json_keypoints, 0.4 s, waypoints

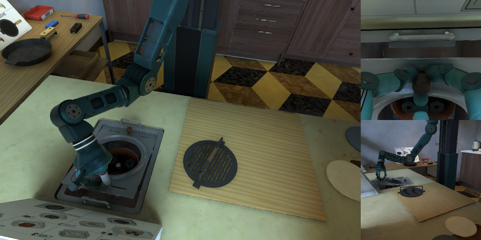R 569 -72 815, 8 1 -100, -38 -92 -4, 13, tips 0 -14 151, 14 8 151, -12 7 150. Base. Camera 813 238 1465, -65 -18 -73, -32 95 5
{"arm": {"points": [559.0, -73.6, 934.6, 575.4, -57.1, 815.7, 562.8, -87.4, 814.3], "thumb": [0.0, -14.4, 151.0], "index": [13.7, 7.9, 151.0], "middle": [-12.2, 7.1, 149.8]}, "base": [0.0, 0.0, 0.000]}

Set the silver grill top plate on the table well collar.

{"arm": {"points": [578.4, -72.1, 899.6, 584.1, -56.2, 779.5, 570.3, -87.9, 779.6], "thumb": [-1.0, 7.7, 138.4], "index": [-18.6, -3.3, 129.9], "middle": [19.8, -9.9, 121.8]}}
